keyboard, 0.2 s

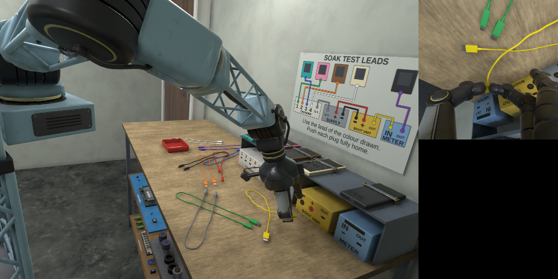R 253 418 636, 36 93 -1, 27 -9 96, 4, tips 0 -17 159, 30 95 176, 0 11 160, -30 95 176. Base. Camera 489, 2 32 95, 100 -7 0

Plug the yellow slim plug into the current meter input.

> d12 s13 q11 x4
